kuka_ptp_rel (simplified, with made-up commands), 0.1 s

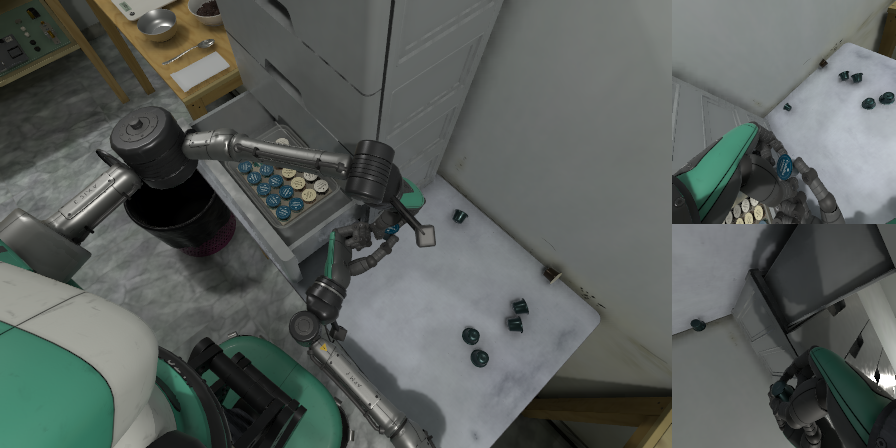R joints 52 46 -81 130 -40 -75 -23, 503 -100 230, 86 -46 24, 52 80 -30, 13, tips 15 28 124, 15 66 125, 7 45 63, -10 43 56, -22 42 51. L joints 97 7 -80 81 68 -88 55, 509 -101 243, -23 9 -97, -93 29 25, 19, tips 15 -23 124, 16 -71 125, 6 -44 73, -10 -40 65, -22 -39 58. Torso joints 234. Base. Camera 235 -205 850, 33 28 -90, 60 -80 -3

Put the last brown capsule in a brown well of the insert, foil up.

R: GRIP(0.0)
R: SET_thumb({thumb_x -0.4, thumb_y -2.8, thumb_z 0.3})
R: SET_index({index_x -0.2, index_y 2.6, index_z 0.3})
L: GRIP(10.7)
L: SET_thumb({thumb_x 0.3, thumb_y -1.5, thumb_z 0.8})
L: SET_index({index_x 0.3, index_y 1.6, index_z 0.8})
